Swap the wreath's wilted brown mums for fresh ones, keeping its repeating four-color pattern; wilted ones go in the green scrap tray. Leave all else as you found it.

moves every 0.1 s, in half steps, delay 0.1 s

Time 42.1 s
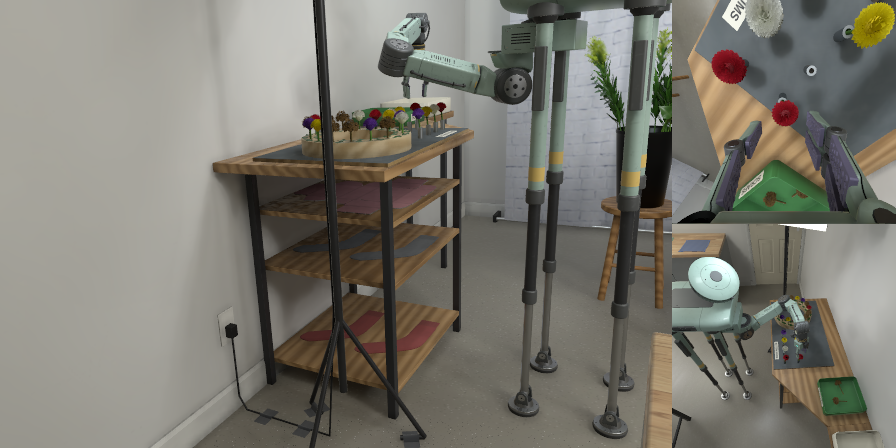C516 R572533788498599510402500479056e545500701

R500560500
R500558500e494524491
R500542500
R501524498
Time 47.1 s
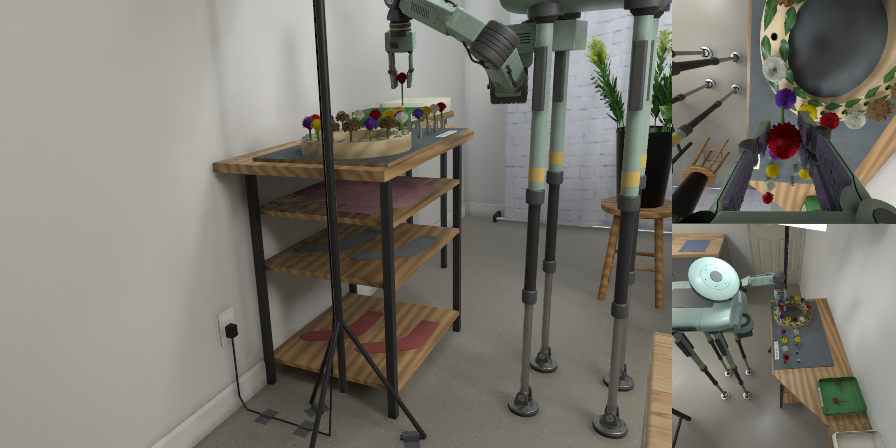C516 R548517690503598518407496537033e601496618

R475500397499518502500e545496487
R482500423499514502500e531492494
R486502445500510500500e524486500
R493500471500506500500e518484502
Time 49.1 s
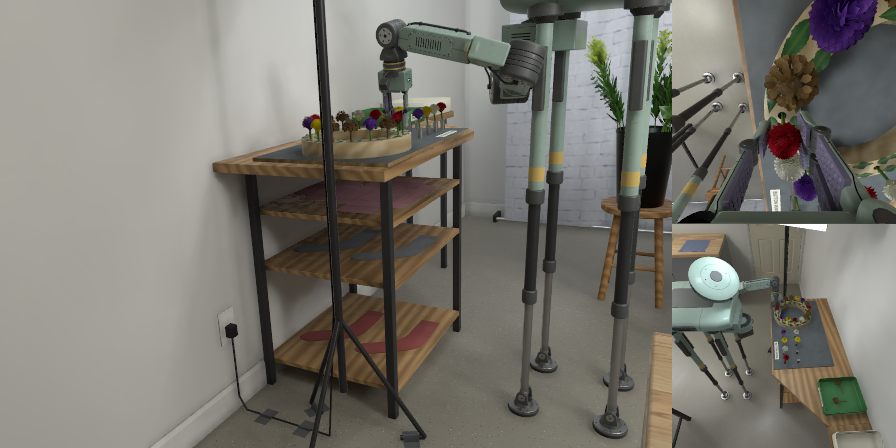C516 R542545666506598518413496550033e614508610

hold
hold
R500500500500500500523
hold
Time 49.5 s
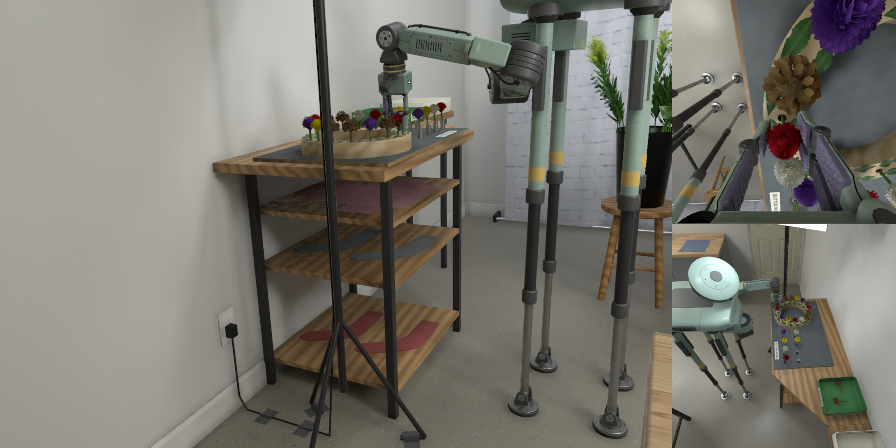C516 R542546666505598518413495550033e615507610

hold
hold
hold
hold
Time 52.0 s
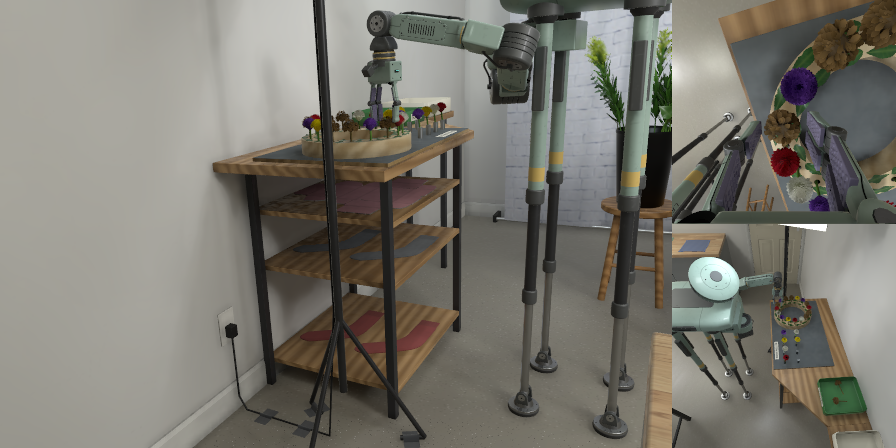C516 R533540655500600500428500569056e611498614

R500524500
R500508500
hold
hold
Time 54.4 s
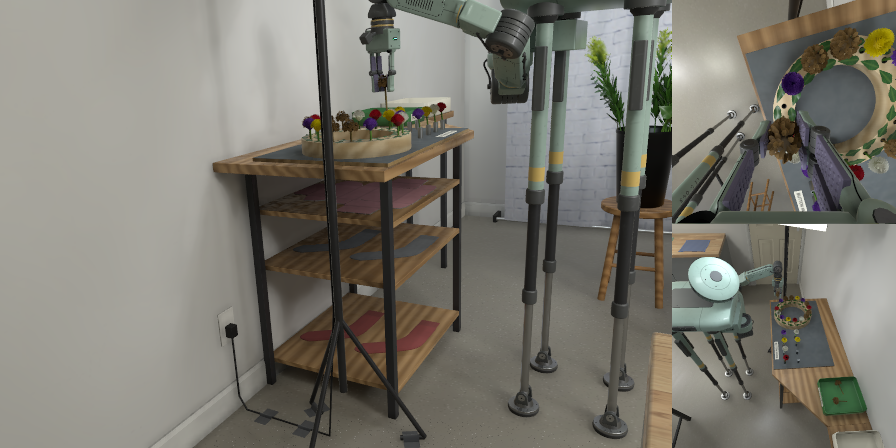C516 R533518654500600500428500569031e608490618

hold
R502502523501496498500
R504502551502492497500e478504504
R507502587505488496500e468496512
R510502608505484496500e457498517
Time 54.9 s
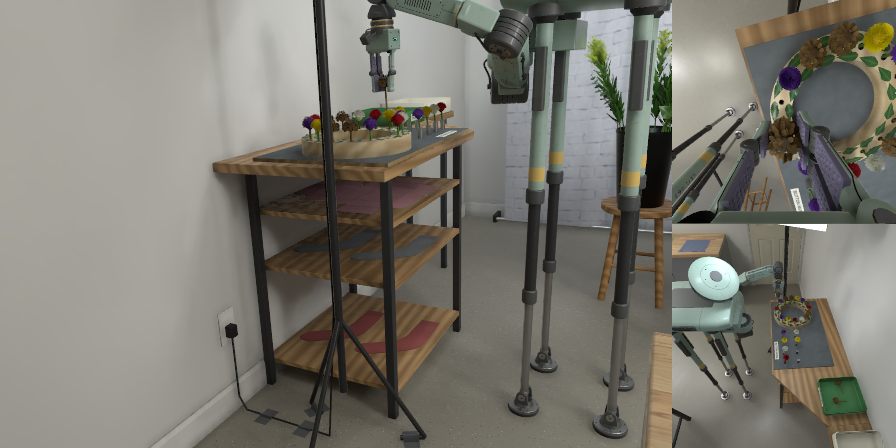C516 R533518659501600501426500567031e606490618

R512502619506482494500e449496521
R512504622508480496500e444498525
R511504620509480494500e445494528
R512502622509480494500e442496533
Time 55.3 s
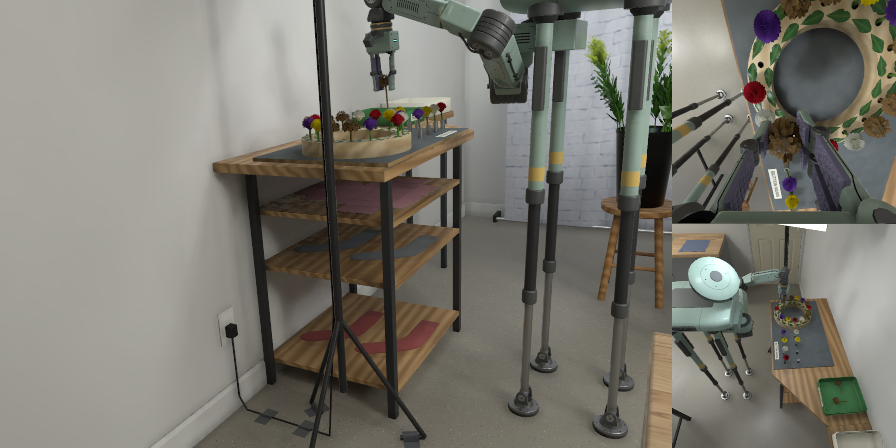C516 R535518682504600505418500558031e597489622

R511502620508482496500e435506536
R512502622509482497500e430512540
R511502623509482497500e438498545
R511502620509480497500e449482550
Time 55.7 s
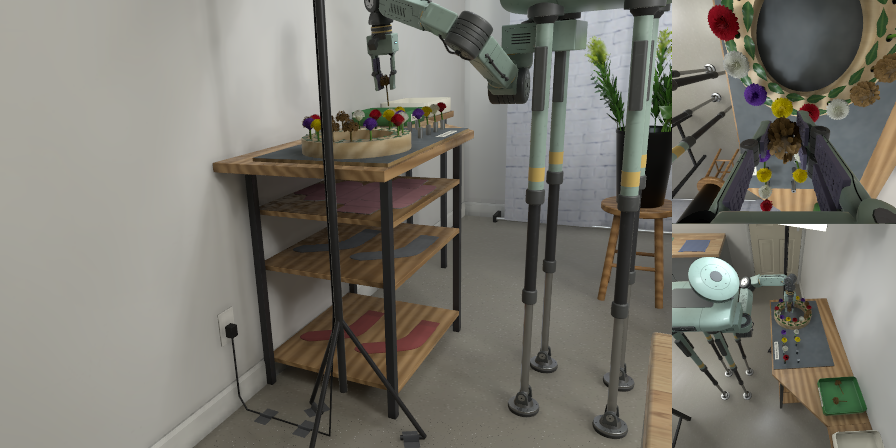C516 R538519706506599511412500547031e583489630

R510502622509480497500e443492556
R510502618509482497500e439504558
R511504620509482497500e432516565
R510502622511480498500e434516569
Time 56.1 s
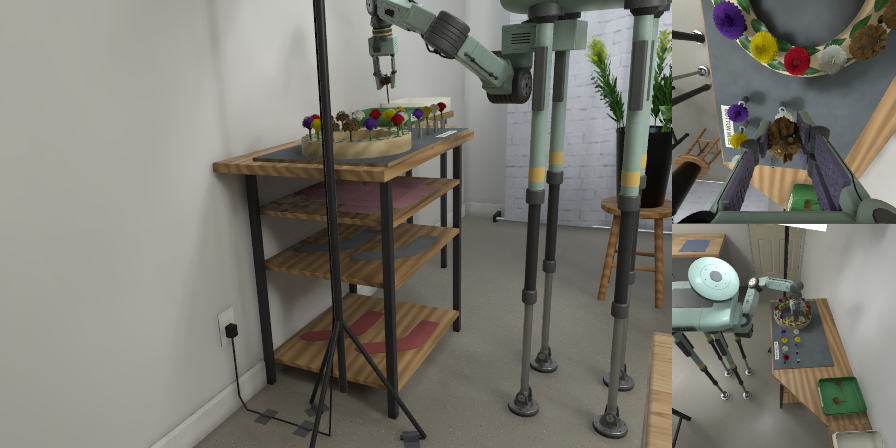C516 R541519731507598517406500534031e572487642

R510502622511480498500e435520575
R510502622510480499500e442516579
R511504620510482499500e445520586
R509502619510482499500e453518589
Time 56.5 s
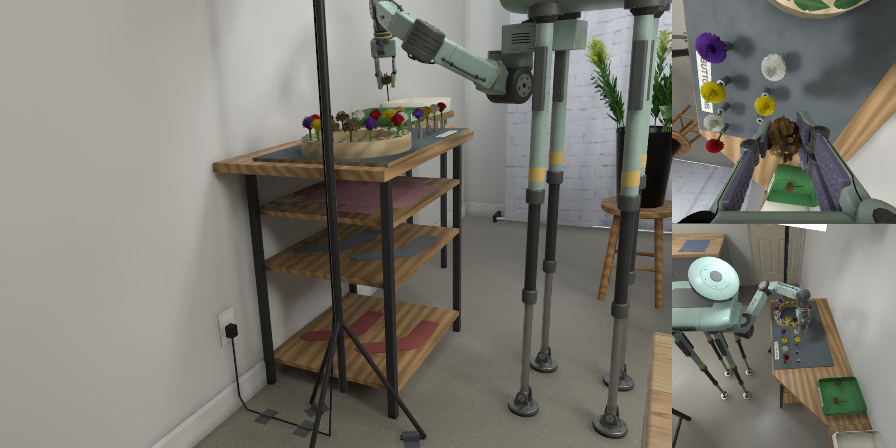C516 R543520755506597524402500521031e559490658

R511502620510480499500e461510590
R510502622510480499500e465514595
R508502621509480501500e473510595
R509504619511482502500e484500593
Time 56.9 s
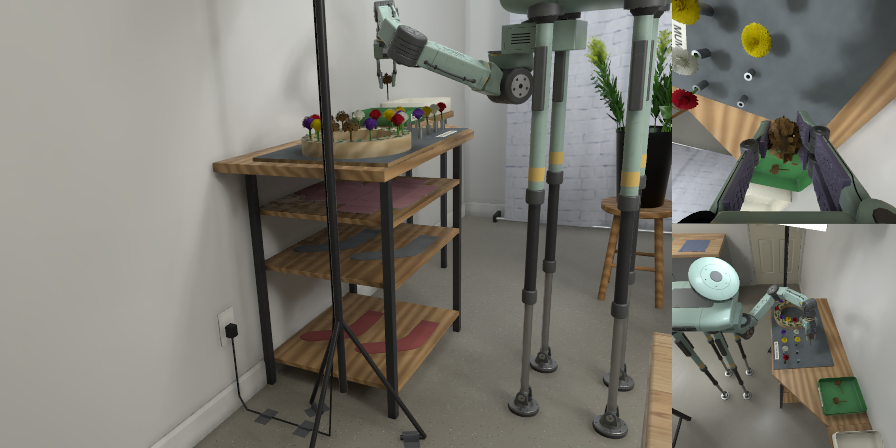C516 R546520780503595530400501508031e550493677

R509502619511482502500e487504595
R507500618511482502500e489514599
R507502623512480501500e497508602
R507504618511480502500e508496597
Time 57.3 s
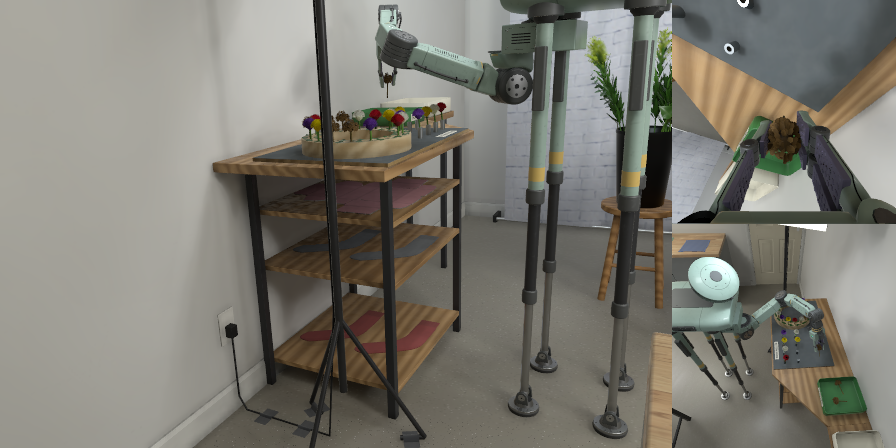C516 R548521805499593536400500495031e547494698

R509500617511480502500e516490595
R509500619509480504500e522490597
R507502618509482504500e529490597
R507502623509482504500
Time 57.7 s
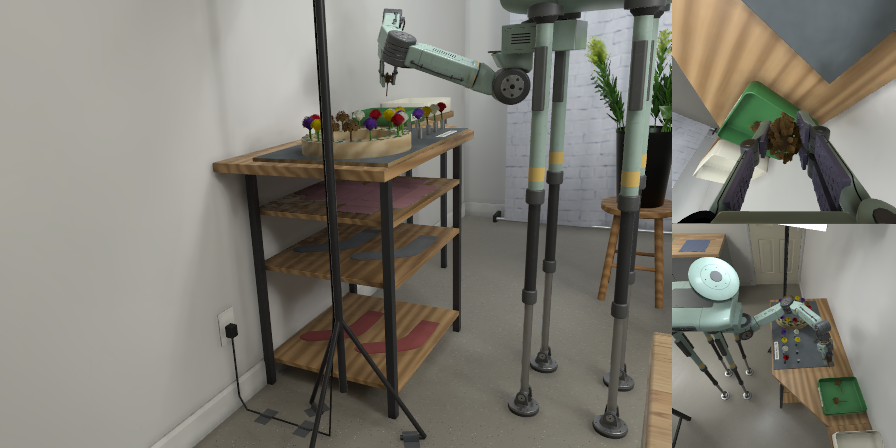C516 R550521829493591541402501482031e550493718

R506506617509480504500
R506510617511480505500
R505524612511480505500e547512592
R504538602509482504500e546518582
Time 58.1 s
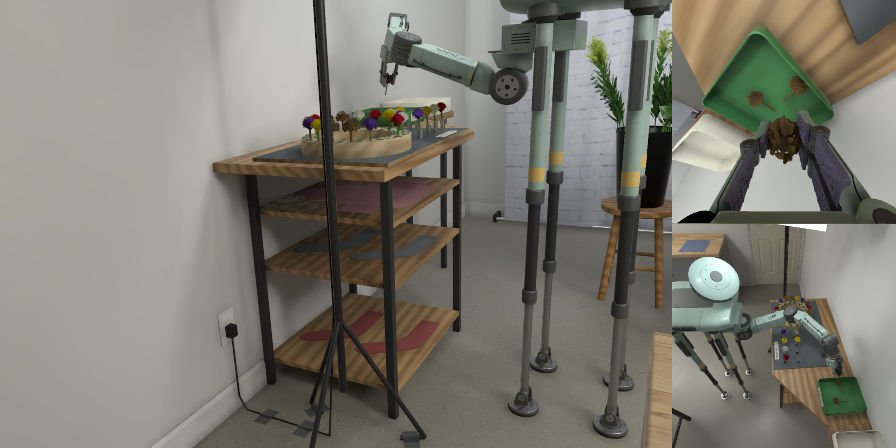C516 R553523853486588545405500469031e559494739

R503560586507488504500e538530569
R501578570505494503500e526540554
R498590547503496502500
R497592527
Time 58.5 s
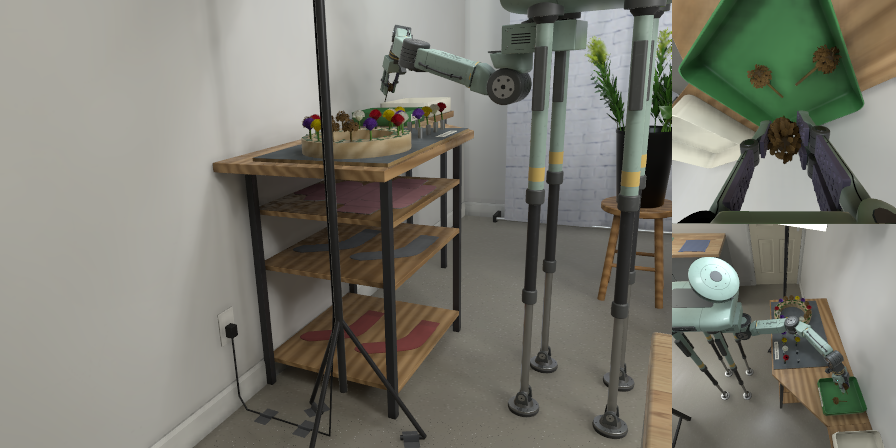C516 R555534872481586547408501461031e567499754

R497584512
R497562505
R497532501
hold
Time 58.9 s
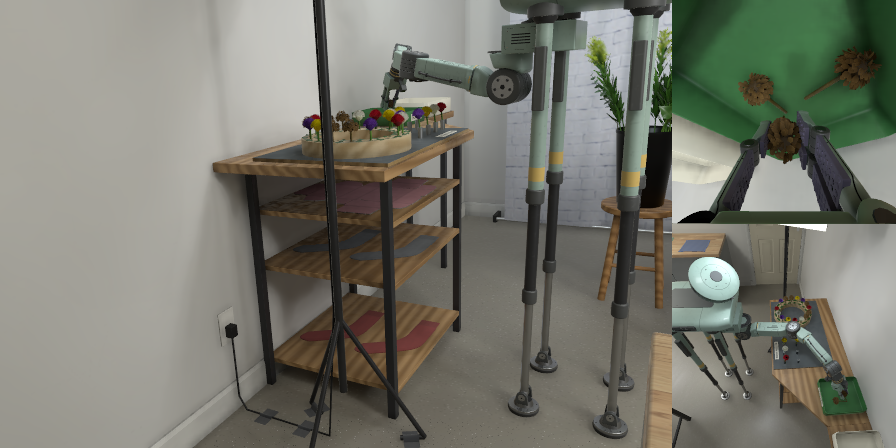C516 R555550876480586547408500460031e567508757

hold
hold
R498500499500500500525
hold
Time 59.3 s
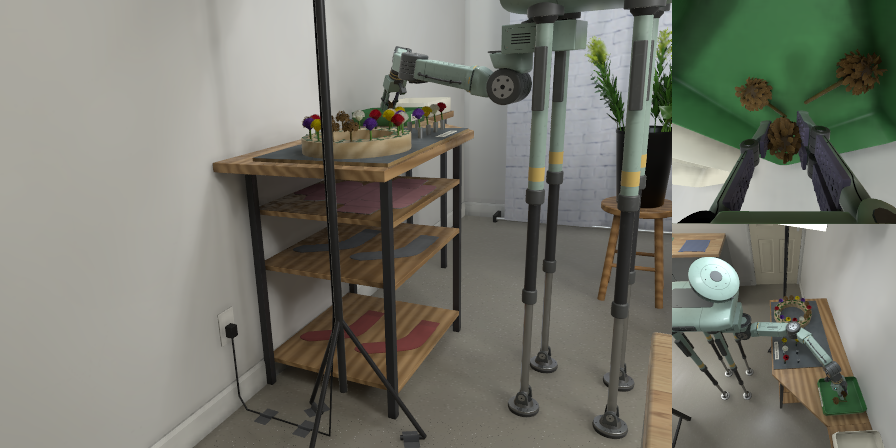C516 R554551876480586547408500460031e566508757

hold
hold
hold
hold
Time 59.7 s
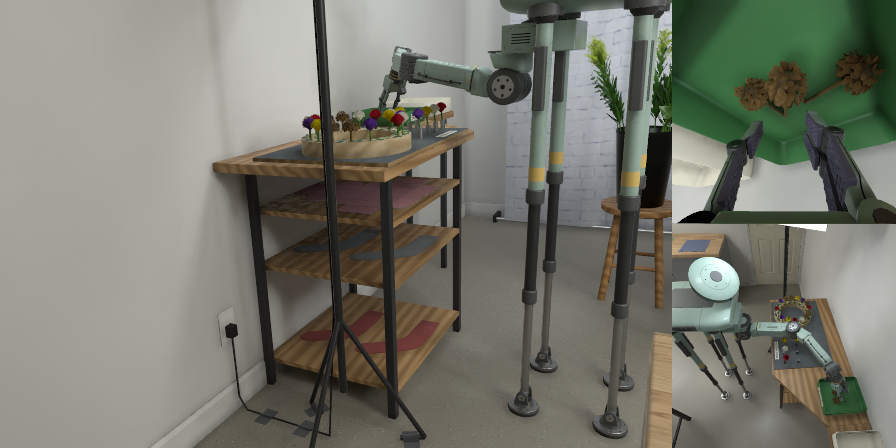C516 R554551876480586547408500460056e566508757

R501496498
R503476495e502478494
R506450487e499470490
R508420474496504499500e502458487
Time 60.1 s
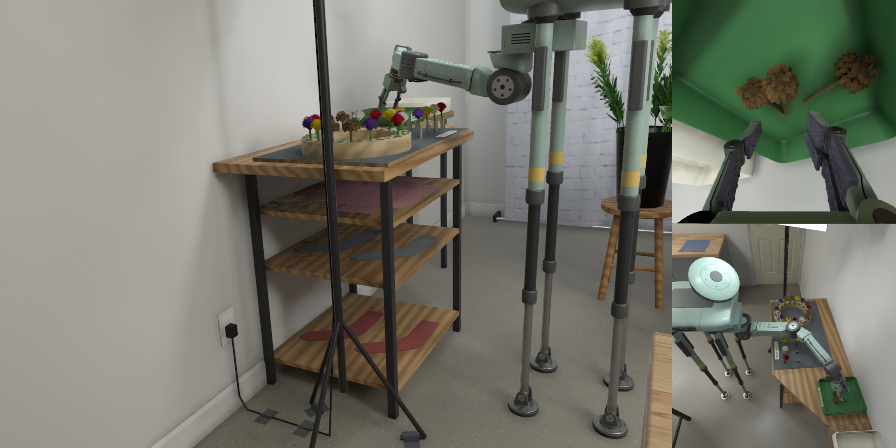C516 R554548875479586547408500460056e566507756

R511406459492510497500e499454480
R509412433491512496500e483452457
R505434410489514495500e467460437
R500464392486514496500e456470418
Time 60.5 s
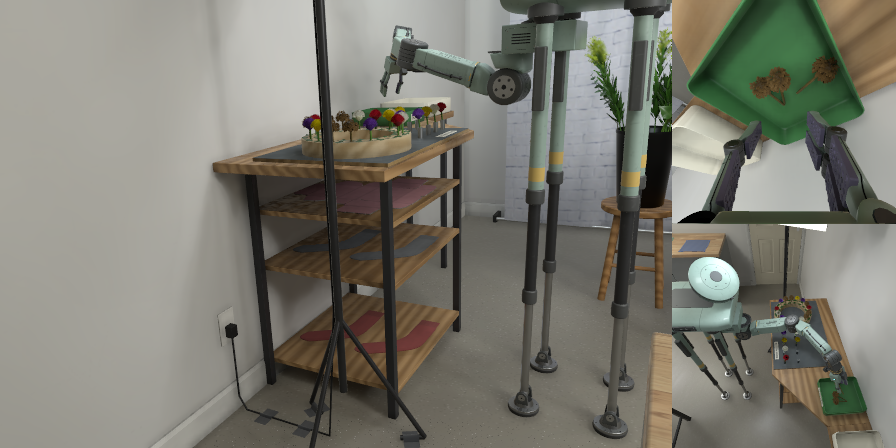C516 R557531864484588544406500466056e565498751

R499488384486514496500
R498502378486512496500
R496506377486512496500e459496403
R495508374486514496500e464498399
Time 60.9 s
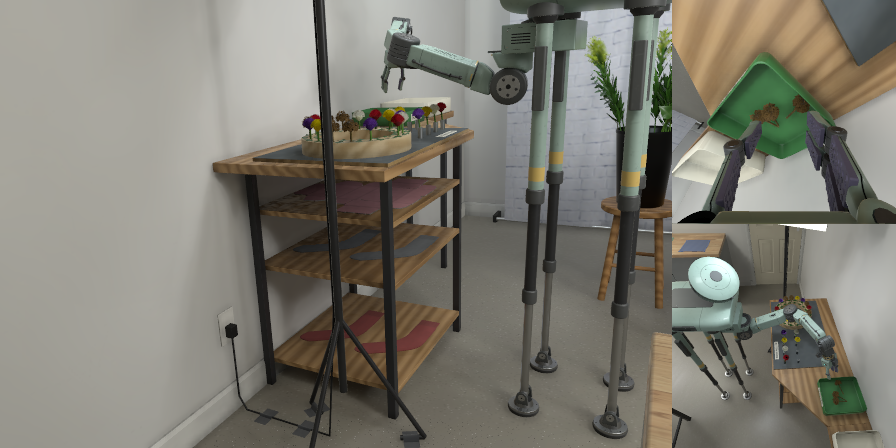C516 R556528841489592538403500474056e555494733

R497508375486514496500e470500401
R496508380486514496500e477504405
R496508377486514496500e483506404
R497506375485514497500e487508405
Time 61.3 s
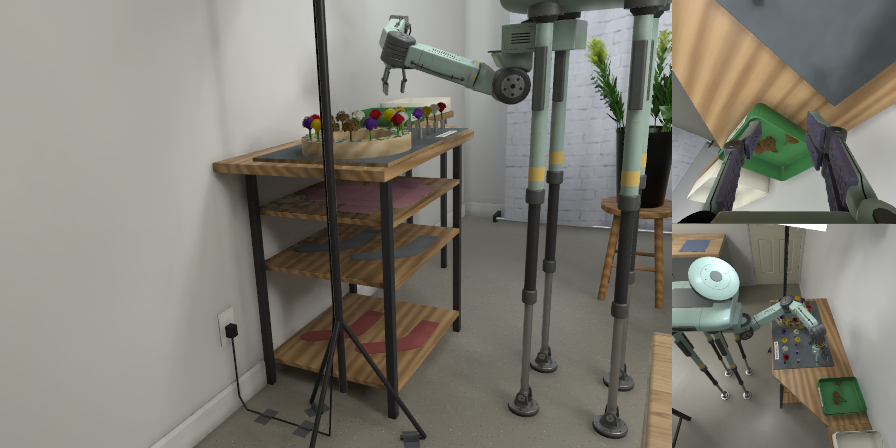C516 R555529816494595531401499484056e549494713

R497506375487514498500e492508403
R496506380487512498500e497508407
R496508377485512497500e502512407
R495506374485514497500e506516408
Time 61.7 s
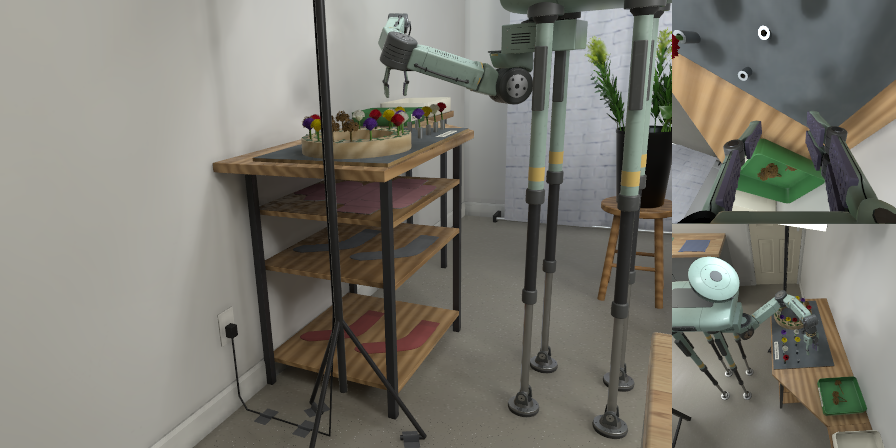C516 R554530792497597524400499492056e547495693

R496506377487514498500e512516407
R496506380487512498500e517514410
R498508385487512498500e521514415
R497506407488510499500
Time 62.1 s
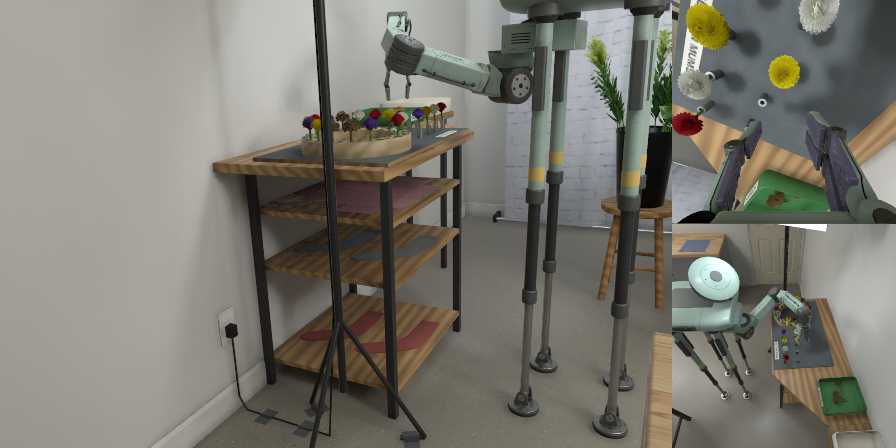C516 R554531767500599516400499501056e549498673

R497504433491508499500
R498502467
hold
hold
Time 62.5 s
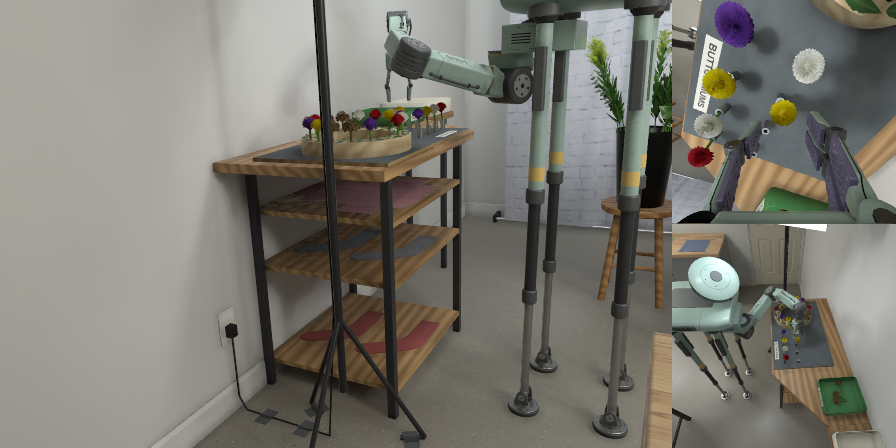C516 R553532755501599511400500506056e552501663

R500500500
R501502498
R503518499
R504538498
R504556498e498526489
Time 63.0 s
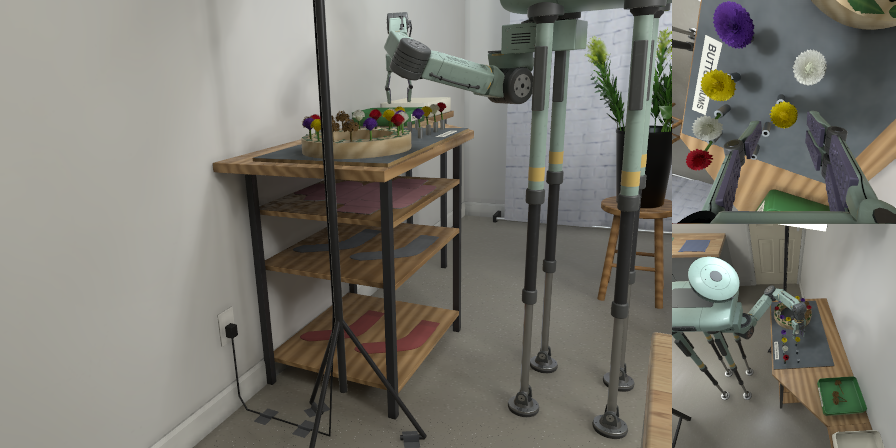C516 R553534755501599511400500506056e552501663

R503562499e498528489
R502556501e498522492
R500544500e499518494
R498522499e499510497
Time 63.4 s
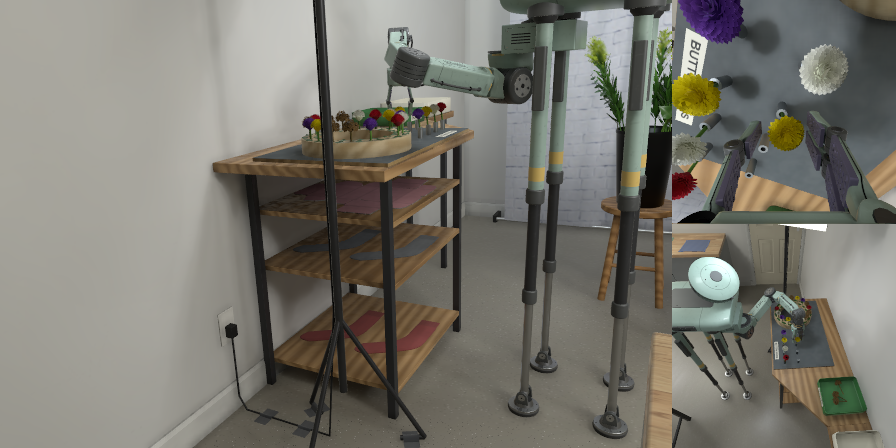C516 R554546755501599511400500506056e551507661

Re499506502
hold
hold
R500500500500500500476
hold
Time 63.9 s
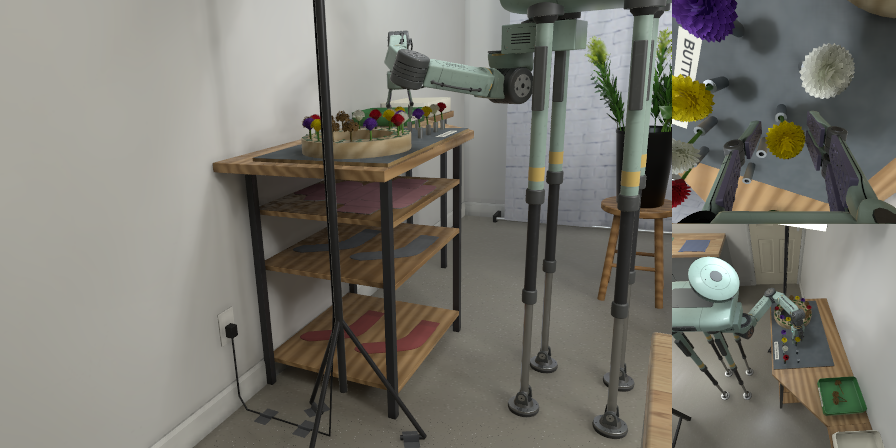C516 R554548755501599511400500506056e551508660

hold
hold
hold
hold
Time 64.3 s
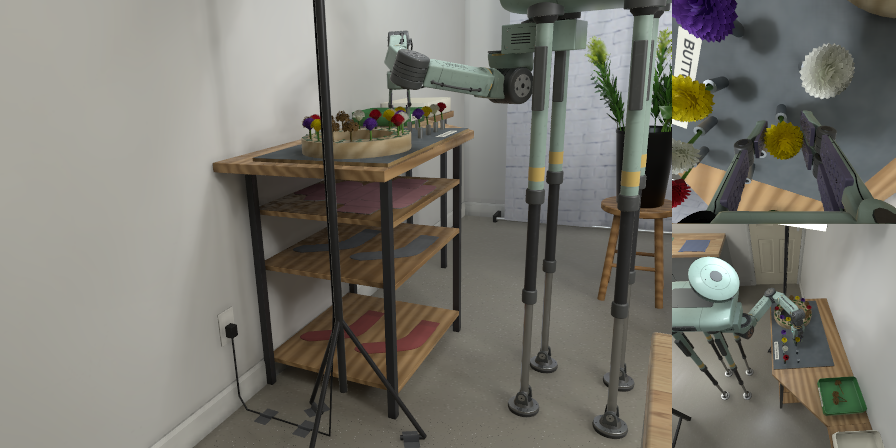C516 R554548755501599511400500506040e551508660

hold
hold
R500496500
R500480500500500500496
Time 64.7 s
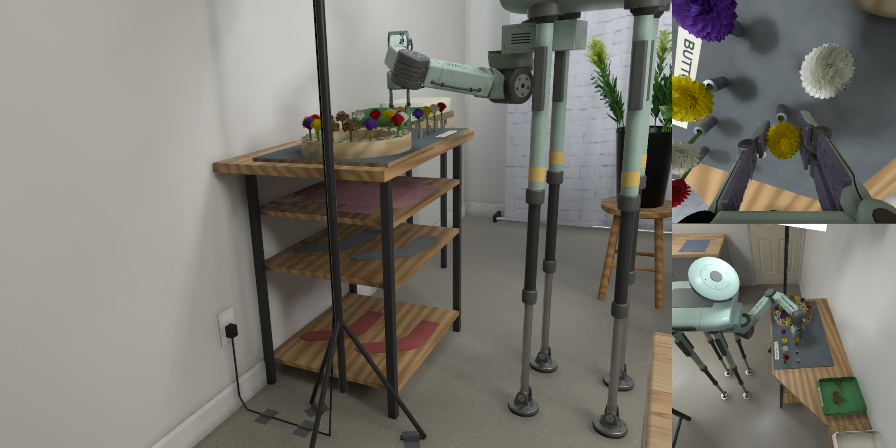C516 R554548755501599511400500506035e551508660

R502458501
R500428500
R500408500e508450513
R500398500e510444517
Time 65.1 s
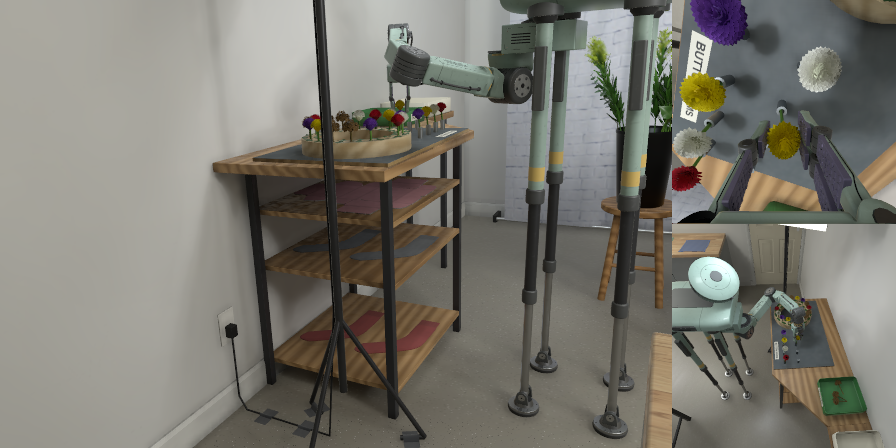C516 R554540755501599511400500506035e552505662

R502400501e510446517
R500422500e509458516
R500446500
R500474500
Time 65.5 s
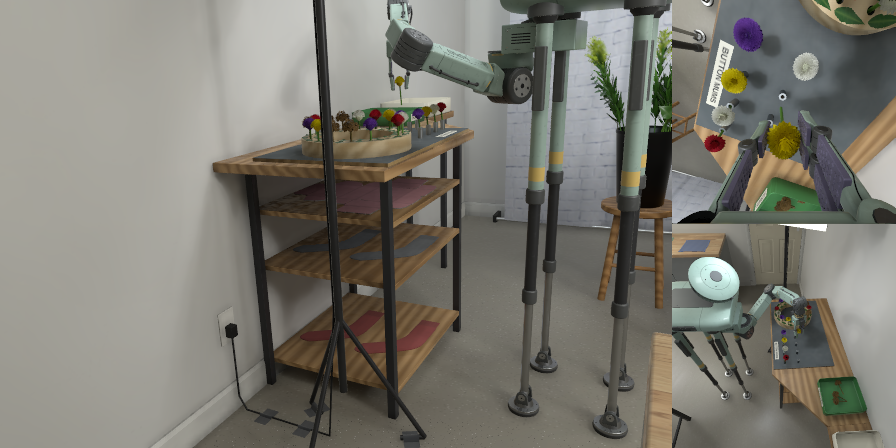C516 R554521755501599511400500506034e554494665

R500492500
R500500500500500500496
R500500500500500500509
hold
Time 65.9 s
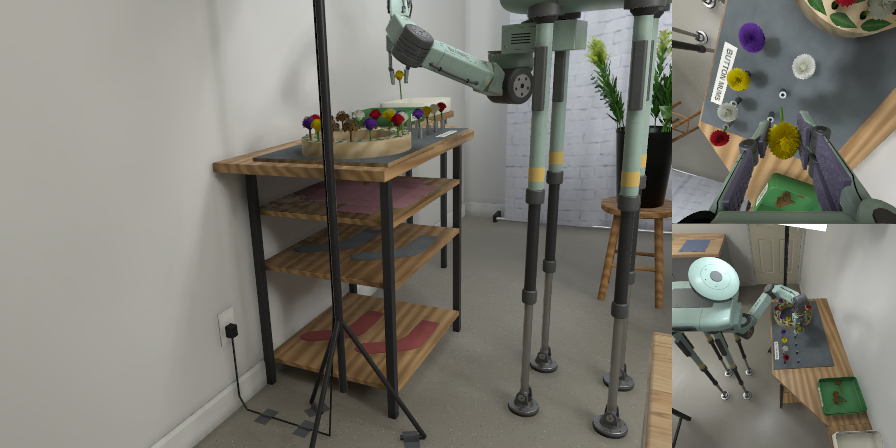C516 R554517755501599511400500506033e554492666

R500500500500500500490
R500500500500500500509
hold
hold
R495502479500504500500
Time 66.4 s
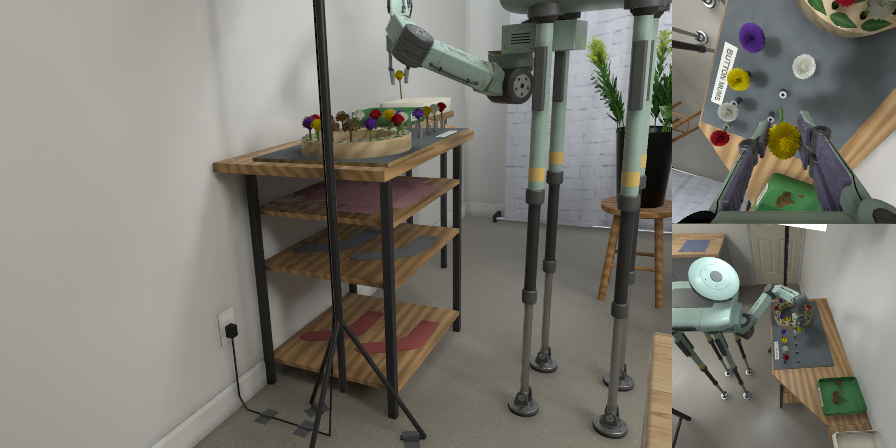C516 R554517755501599511400500506033e554492666

R490502454502510501500e512516460
R484500424502516501500e535506427
R481498403501520503500e554494409
R479498392501520503500e566494402
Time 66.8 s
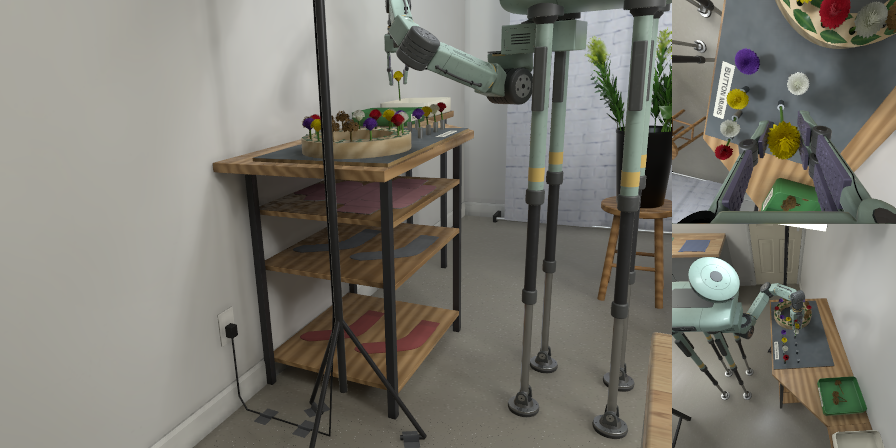C516 R551517744501599512401499514033e557494658

R478500389502522501500e571500405
R478502389502522501500e578498413
R478500389500522500500e578498423
R479500392499522502500e578496434
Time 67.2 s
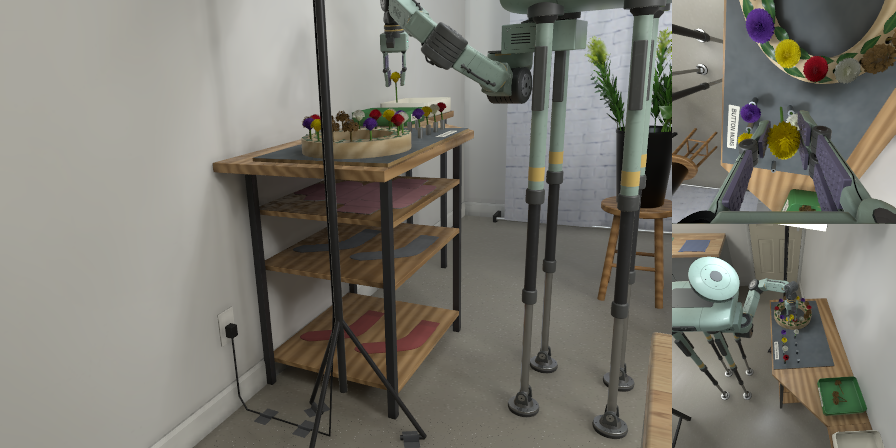C516 R547517721501599513404497529033e571494638

R477500391502524501500e578498441
R476500388502524501500e578498449
R476500388502522501500e575496456
R478500389501522503500e565502464
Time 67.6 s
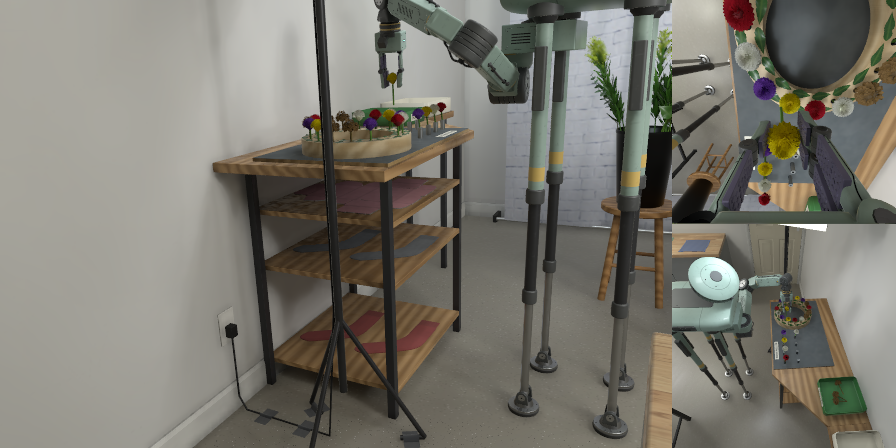C516 R542517699503599514410496544033e587494625

R478500389501522503500e561498471
R478500389502522501500e558492479
R477500391502524501500e552490484
R479500395502524501500e541490489
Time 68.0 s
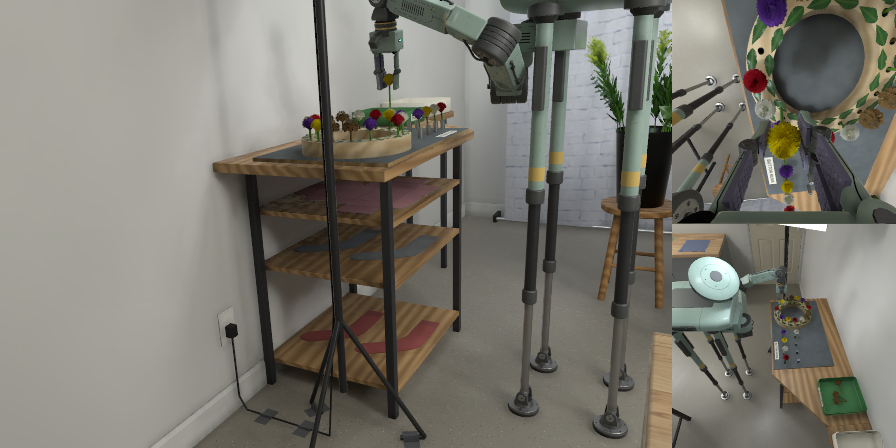C516 R537517676504599516418495557033e600494619

R479500399501522503500e533488493
R482500418499516502500e519494496
R489500445499510502500e505506496
R495500472500506500500e499506497
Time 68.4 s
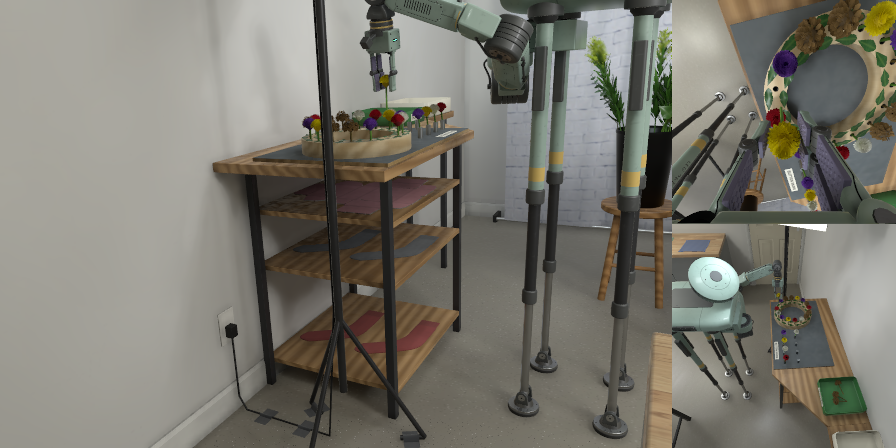C516 R534517658505599516426493567033e607493617

hold
hold
hold
hold
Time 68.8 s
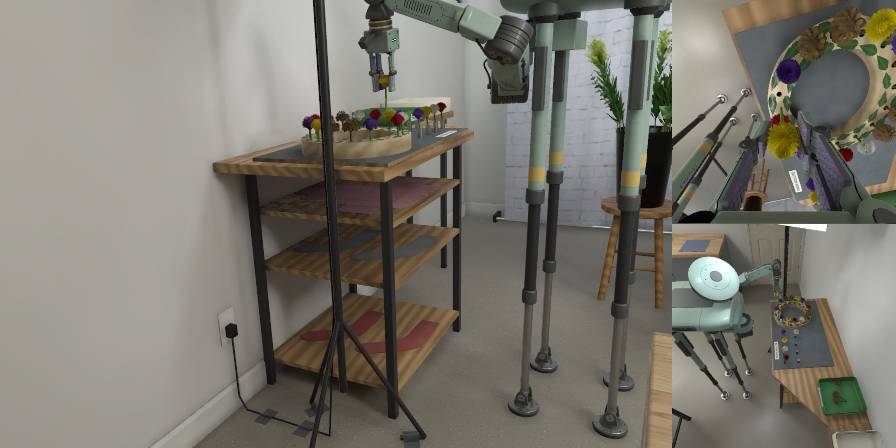C516 R533517656506599516428493569033e607493616

R500500500
R500512500
R500532500e508508496
R500556500e519504493
R500572500e523508491
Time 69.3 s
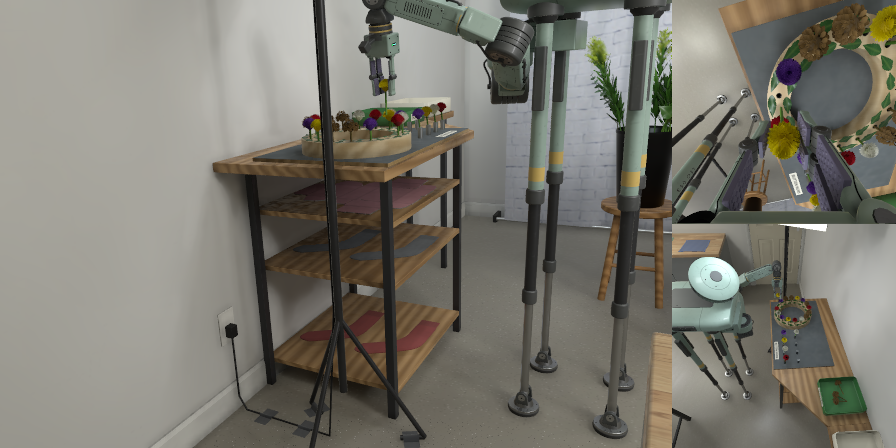C516 R533522656506599516428493569033e608494616

R500574500e515520488
R498566499e511526488
R500556500
R500550500
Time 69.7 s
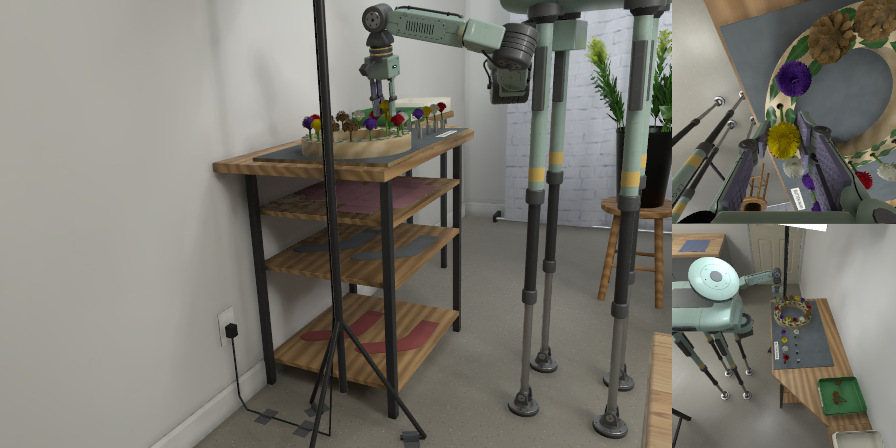C516 R533536656506598516428493569033e611498614

R500546500
R500542500
R501530498
R501514498e503500499
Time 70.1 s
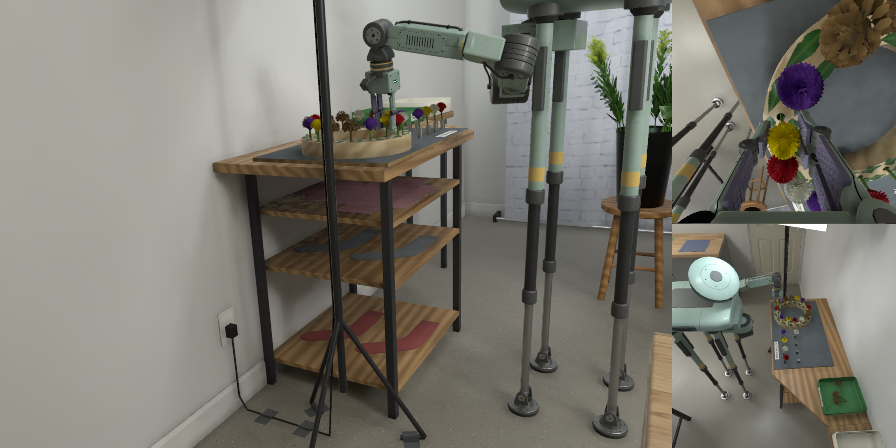C516 R533545656506598516428493569033e611503612

R500504500
hold
hold
R500500500500500500523
hold
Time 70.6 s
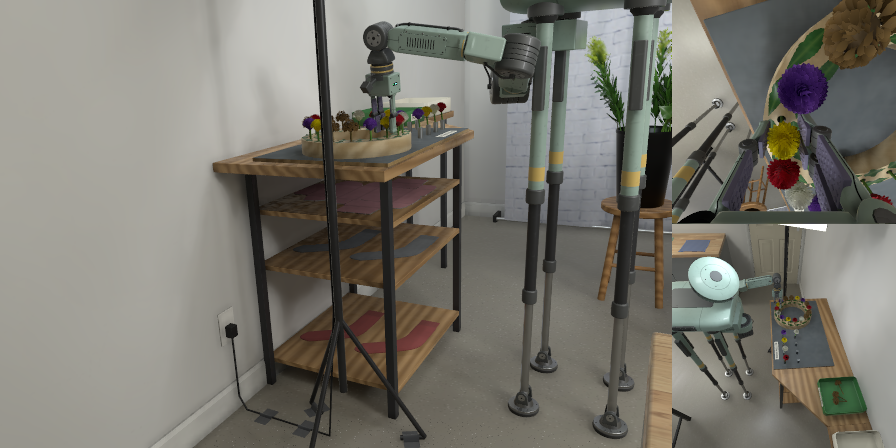C516 R533546656506599516428493569033e611503612

hold
hold
R500500500
hold
